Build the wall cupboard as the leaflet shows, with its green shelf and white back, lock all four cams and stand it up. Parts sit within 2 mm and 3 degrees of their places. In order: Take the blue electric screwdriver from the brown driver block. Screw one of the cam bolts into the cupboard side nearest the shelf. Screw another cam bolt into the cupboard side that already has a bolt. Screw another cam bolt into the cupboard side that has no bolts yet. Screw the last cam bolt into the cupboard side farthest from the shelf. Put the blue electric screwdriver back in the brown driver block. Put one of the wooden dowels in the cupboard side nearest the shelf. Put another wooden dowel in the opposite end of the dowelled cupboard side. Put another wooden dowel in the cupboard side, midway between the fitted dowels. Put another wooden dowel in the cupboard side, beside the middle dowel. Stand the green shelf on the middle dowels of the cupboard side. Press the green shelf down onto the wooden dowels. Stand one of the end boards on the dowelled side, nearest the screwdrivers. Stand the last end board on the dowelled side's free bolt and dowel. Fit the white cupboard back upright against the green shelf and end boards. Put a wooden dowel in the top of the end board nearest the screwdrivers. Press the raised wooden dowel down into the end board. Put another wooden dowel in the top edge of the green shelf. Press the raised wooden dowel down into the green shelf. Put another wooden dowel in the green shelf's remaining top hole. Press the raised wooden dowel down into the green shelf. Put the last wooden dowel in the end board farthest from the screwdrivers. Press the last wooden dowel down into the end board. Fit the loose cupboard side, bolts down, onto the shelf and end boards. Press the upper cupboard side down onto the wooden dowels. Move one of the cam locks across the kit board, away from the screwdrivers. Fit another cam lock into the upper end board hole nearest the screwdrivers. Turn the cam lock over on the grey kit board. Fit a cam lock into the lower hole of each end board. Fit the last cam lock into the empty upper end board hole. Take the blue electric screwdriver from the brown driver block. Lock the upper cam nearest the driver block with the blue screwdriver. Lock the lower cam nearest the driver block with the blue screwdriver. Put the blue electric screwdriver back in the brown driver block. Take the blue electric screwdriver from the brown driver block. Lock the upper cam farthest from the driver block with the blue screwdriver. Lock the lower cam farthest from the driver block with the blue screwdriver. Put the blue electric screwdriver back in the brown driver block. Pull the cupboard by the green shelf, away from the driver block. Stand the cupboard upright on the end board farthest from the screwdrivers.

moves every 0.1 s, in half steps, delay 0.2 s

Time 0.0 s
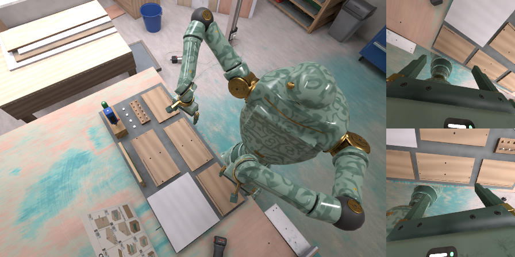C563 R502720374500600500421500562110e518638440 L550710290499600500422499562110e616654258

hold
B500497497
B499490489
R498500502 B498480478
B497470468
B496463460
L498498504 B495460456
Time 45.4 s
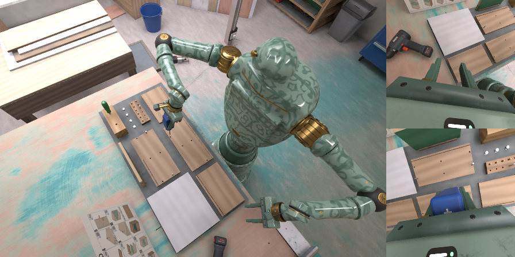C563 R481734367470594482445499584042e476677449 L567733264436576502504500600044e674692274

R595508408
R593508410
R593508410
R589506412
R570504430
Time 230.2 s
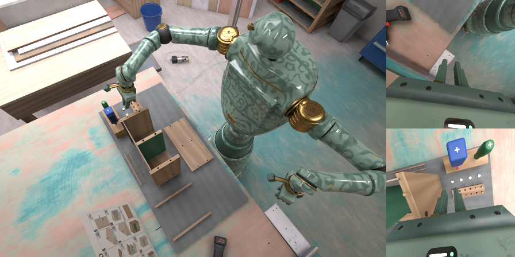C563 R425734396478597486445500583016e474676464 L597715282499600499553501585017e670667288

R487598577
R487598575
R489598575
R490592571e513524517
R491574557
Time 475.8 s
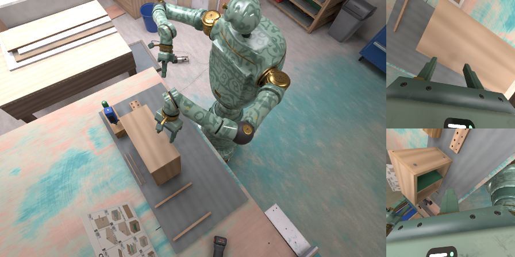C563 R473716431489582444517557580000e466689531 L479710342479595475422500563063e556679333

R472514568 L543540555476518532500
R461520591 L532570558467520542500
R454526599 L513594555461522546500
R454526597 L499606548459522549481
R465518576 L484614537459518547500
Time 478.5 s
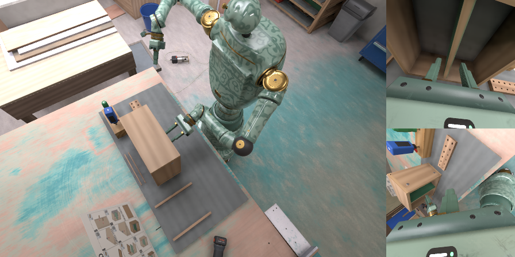C563 R459724461489582444517557581000e490681560 L478752360423537449445500583044e567716334

L460518474
L460518474e478490507
L467516478500500502500e480490507
L471512480e484492507
L473512482500500500500e486494507
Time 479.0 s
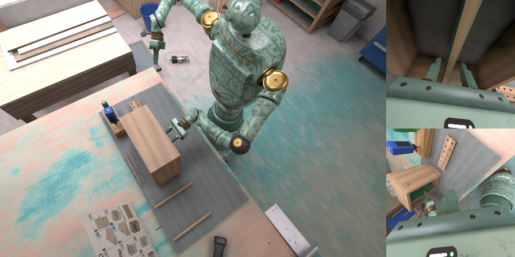C563 R459724461489582444517557581000e490681560 L471756355423537448444500583044e563715336

L479510485
L485506489
L494502494
hold
hold
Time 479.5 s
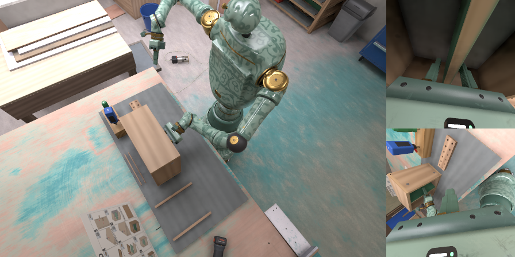C563 R459724461489582444517557581000e490681560 L464759350423537448443500582044e560714338

L500500500500500500460
L500500500500500500460
L502498502500500500467
L502498502
hold
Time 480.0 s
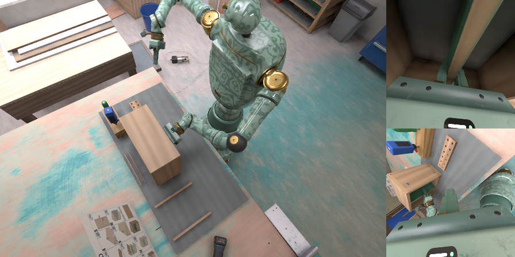C563 R459724461489582444517557581000e490681560 L464759350423537448444499583016e560714338

hold
B496500500
B486500500
B472500500
B458500501
B447500501
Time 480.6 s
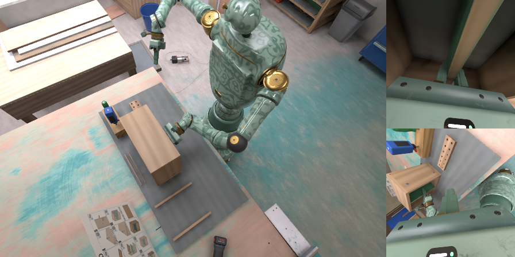C563 R460724461489582444517557581000e492681561 L464759350423537448444500583016e561713339

B441500500
B439499500
B442499500
B448500500
B459500500
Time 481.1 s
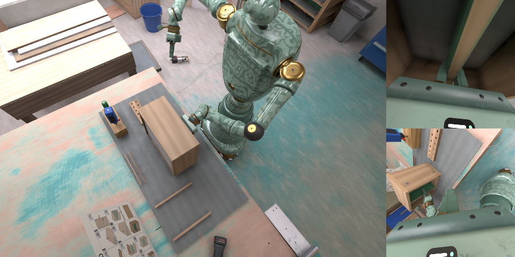C563 R483724477489582444517557581000e514681576 L488759366423537447443500582015e584714354

B472500500
B488500500
hold
hold
hold
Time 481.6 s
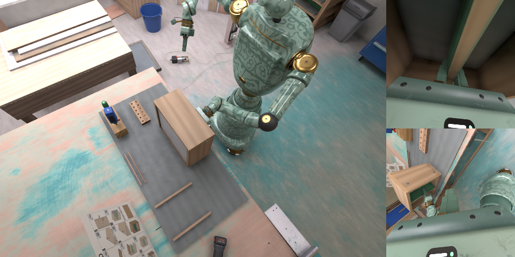C563 R499724487489582444516557580000e529681586 L504759376423537447443500582015e599714364

hold
L502498502500500500529
hold
hold
hold
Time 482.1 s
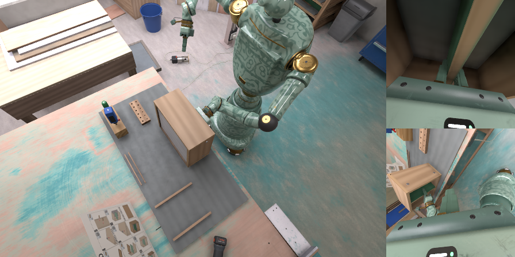C563 R499724487489582444516557581000e529681586 L504759376423537447443500582015e599714364

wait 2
L508496504
L521490513
L536482524
L548476533e521506489
L552468539492500496500e514506495
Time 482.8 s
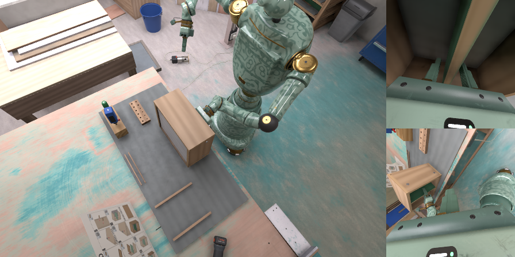C563 R499724487489582444517557581000e529681586 L505758378423537448443500582044e601715363

L545460541475502489500e500508504
L525454541459504482500e477506519
L500452536444504475500e456502531
L482450535436504470500e442496542
L474450538436504468500e437494550
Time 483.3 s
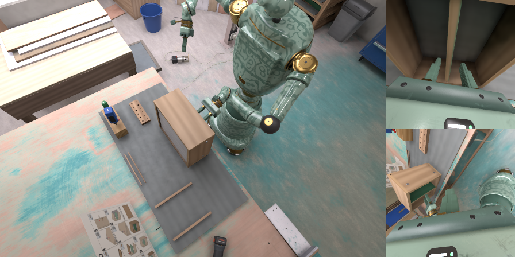C563 R499724487489582444516557581000e529681586 L516750387425534444446516582044e602716363

L471448542436502466500e437490554
L469448542436500464500e439490558
L469448544438498464500e444488562
L471448546440498462500e448488563
L473450548441496460500e452486565
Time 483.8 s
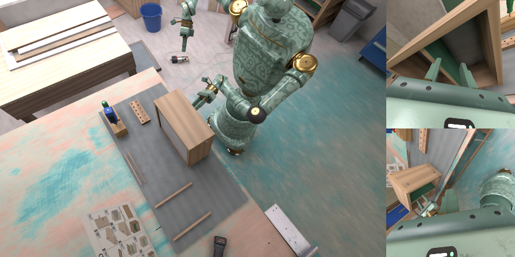C563 R499724487489582444517557581000e529681586 L510737397431519430462573557044e586714376

L473450550441494460500e456486567
L475454544450492465500e464484562
L480466533464494474500
L489478521479498485500
L496492508490500495500
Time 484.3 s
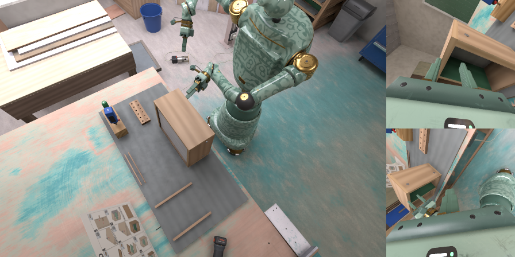C563 R499724487489582444517557581000e529681586 L503725409438504422490599513044e575710393

L500498502
hold
hold
hold
hold
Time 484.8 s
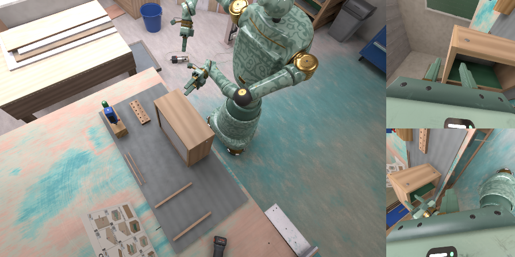C563 R499724487489582444516557581000e529681586 L501722412440499420499600499044e573709396

hold
L496500492
L489500483502500500500
L480500469
L473500460
L469498456e491454487
L469498458500502500500e491456491
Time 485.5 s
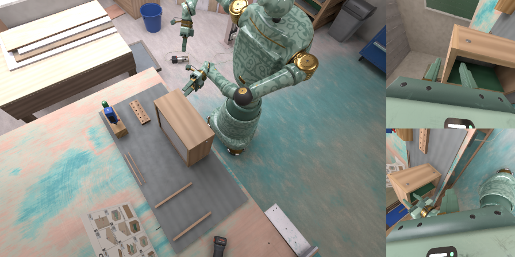C563 R499724487489582444516557581000e529681586 L499722409440499420499600500044e572706395

L469498460e496464492
L472498464e498474496
L480500471e498482498
L487498481
L493500490
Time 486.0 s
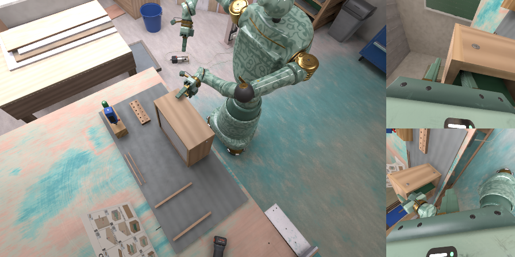C563 R499724487489582444516557581000e529681586 L490721397439499421498600500044e570696393

hold
hold
L502498500500500500460
L502498500500500500460
L500498500500500500460
L500498500500500500484
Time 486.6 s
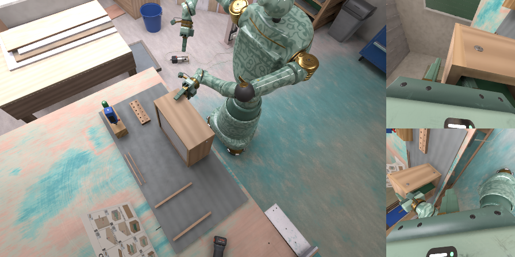C563 R499724487489582444517557581000e529681586 L488721395439499421499600500043e570695393

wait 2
L504494496502500502500
L507490492504500504500
L513480483508500507500
L520468471513500509500
L529454454519498513500
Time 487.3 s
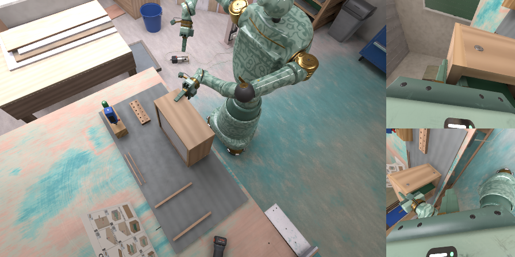C563 R498724487489582444517557581000e529681586 L489721395439500421499600501016e571694392

L538444440523498517500e538468428
L544442431525498518500e546466425
L546446429525498518500e553468425
L548450427525496518500e558472430
L548454427525496518500e562474434
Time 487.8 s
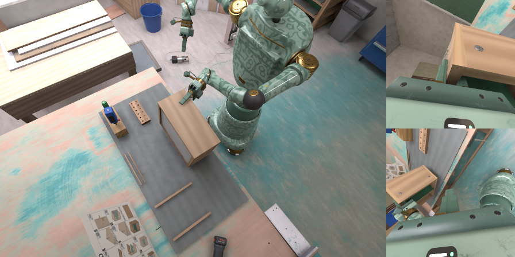C563 R498724487489582444517557580000e529681586 L496711384438506422489598516016e579688376

L549460423525496518500e568476438
L551464423525496518500e573478441
L553468421525496518500e579482445
L553474421525496518500e585486449
L553478419525496518500e589488454
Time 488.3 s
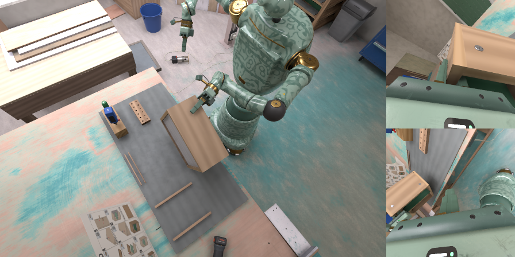C563 R499724487489582444516557580000e529681586 L509700366436513424475590536016e596681359

L553484421525494518500e586494463
L553490419525494518500e588498469
L553494421525494517500e591500474
L555500420525494517500e591506480
L555504422525494517500e589506487
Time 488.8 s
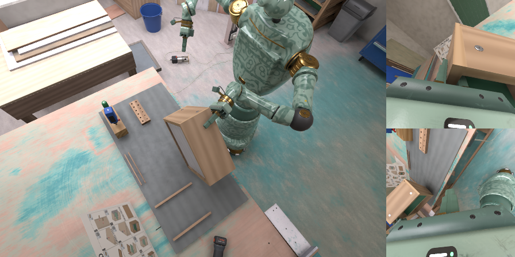C563 R499724487489582444516557581000e529682586 L522696346433519428464575555016e620678347

L555510422525494517500
L554514427523494517500
L554520429525494517500
L554524429525494517500
L552530431525494515500
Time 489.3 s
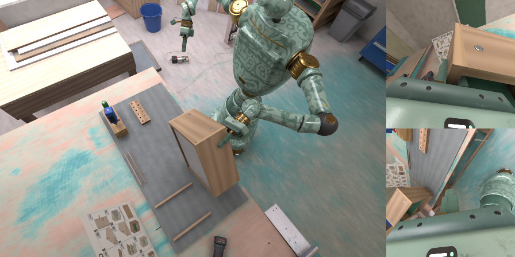C563 R499724487489582444516557581000e529681586 L536698325430525433454556569016e644680344

L550534433525496515500
L548538435525496515500
L546542439523496515500
L543542447521496513500
L537540454521496511500
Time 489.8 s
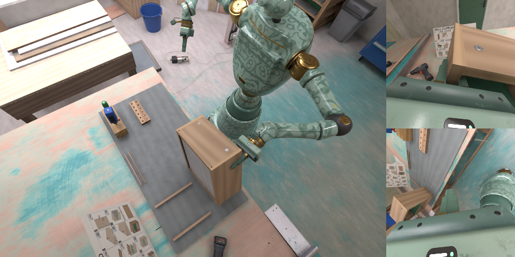C563 R499724487489582444516557581000e529681586 L549706306426528439447532579016e661684346

L530536462517498509500
L524532468514498507500
L519524477512498505500
L513520483510498503500
L511516487508498502500
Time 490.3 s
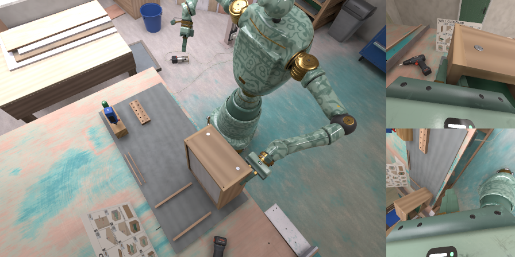C563 R499724486489582444516557581000e529681586 L558717293423529443444512582016e667687348

L509516489508498502500
L509512489508498502500
L507508492506500502500
L508508494504500502500
L508508496504500502500
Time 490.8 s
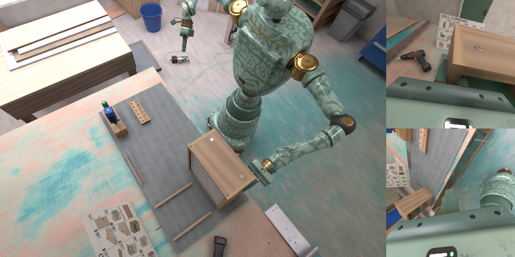C563 R499724487489582444516557581000e529681586 L561722288422530445443503582016e668688348

L508506496
L504502498502500500500
hold
hold
hold
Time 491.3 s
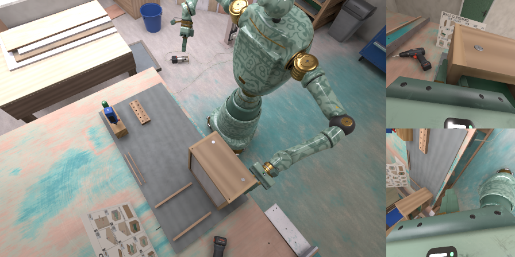C563 R499724487489582444517557581000e529681586 L562724286421530446443500582016e667689348

hold
hold
L502502502500500500529
L500500502
hold
L500500502
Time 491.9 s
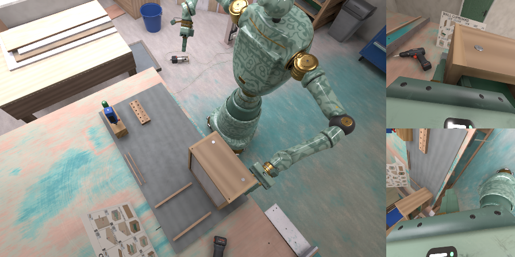C563 R499724487489582444516557581000e529681586 L563725286421530446443500582039e667689348

hold
L502498502
L508496507
L519492515
L534486524
L546482531
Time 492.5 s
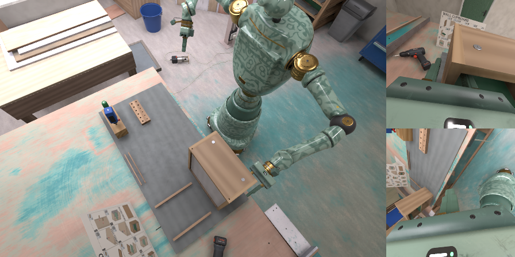C563 R499724487489582444516557581000e529681586 L564724287421530446443500582045e668688348

L552482535
L556484539
Re500498500 L565488546e567488540
L573492550
L561496542
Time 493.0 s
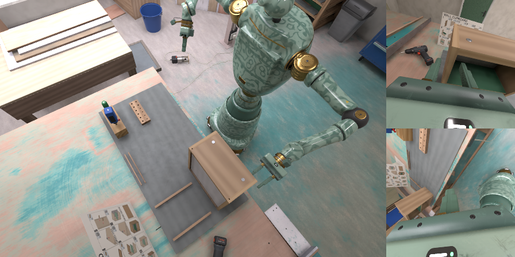C563 R499724487489582444516557581000e529681586 L576720295422530446443500582045e681685354

L544502529
L521502515
hold
hold
hold
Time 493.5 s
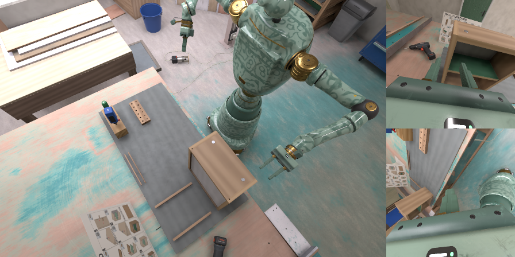C563 R499724487489582444517557581000e529681586 L588719303422530446443500582045e694683363

hold
hold
L502500502
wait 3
R500500500500500500540
R500500500500500500540
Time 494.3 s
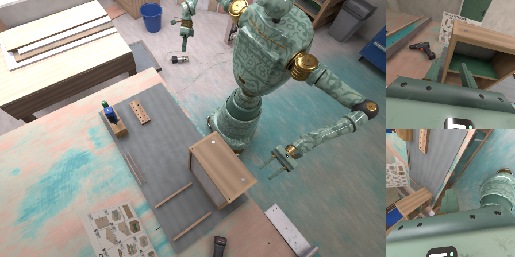C563 R499724487489582444516557581000e529681586 L588720304421530446443500582045e694683363

R500500500500500500530
hold
hold
hold
hold
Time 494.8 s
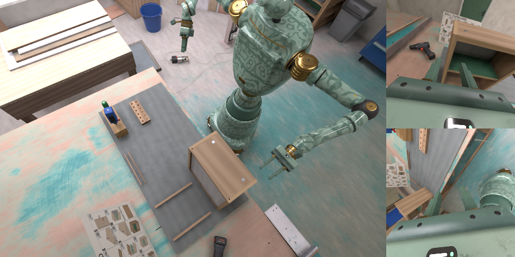C563 R499724487489582444516557581045e529681586 L588720303421530446443500582045e694683363

hold
hold
hold
hold
hold
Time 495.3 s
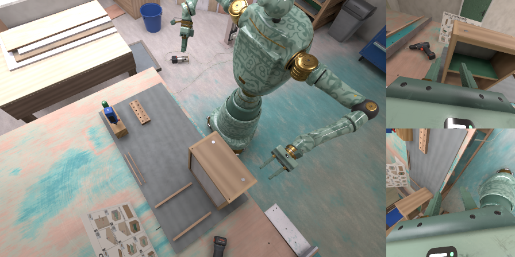C563 R499724487489582444516557581045e529681586 L588720303421530446443500582045e694683363

hold
hold
hold
hold
hold
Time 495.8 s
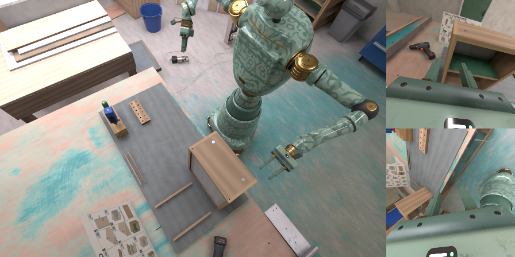C563 R499724487489582444516557581045e529681586 L588720303421530446443500582045e694683363

done
